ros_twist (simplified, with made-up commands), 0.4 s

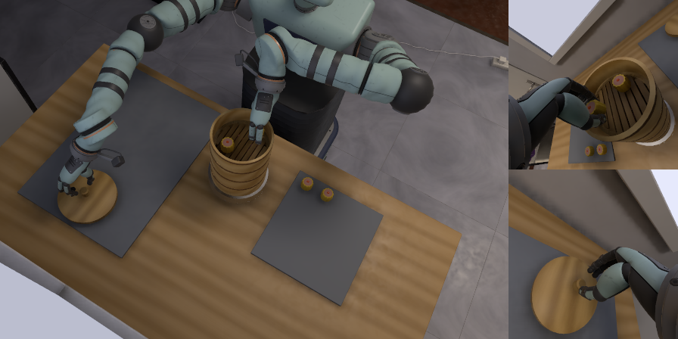R 800 -244 889, 0 1 -100, 93 -37 0, 28, tips 12 19 104, 18 60 106, 4 59 105. L 507 77 1033, 0 0 -100, -94 -35 0, 21, tips 13 -23 104, 17 -57 105, 3 -57 105. Base. Camera 1006 289 1916, -41 -17 -89, -50 86 7

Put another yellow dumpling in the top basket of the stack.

right_twist: {linear: {x: -0.001, y: 0.000, z: 0.001}, angular: {x: 0.00, y: 0.00, z: 0.00}}
right_gripper: {position: 0.028}
right_thumb: {thumb_x: 0.000, thumb_y: 0.000, thumb_z: 0.000}
right_index: {index_x: 0.000, index_y: 0.000, index_z: 0.000}
right_middle: {middle_x: 0.000, middle_y: 0.000, middle_z: 0.000}
left_twist: {linear: {x: 0.005, y: -0.001, z: -0.069}, angular: {x: 0.00, y: 0.00, z: 0.00}}
left_gripper: {position: 0.006}
left_thumb: {thumb_x: 0.000, thumb_y: 0.000, thumb_z: 0.000}
left_index: {index_x: 0.000, index_y: 0.000, index_z: 0.000}
left_middle: {middle_x: 0.000, middle_y: 0.000, middle_z: 0.000}
cmd_vel: {linear: {x: 0.000, y: 0.000}, angular: {z: 0.000}}
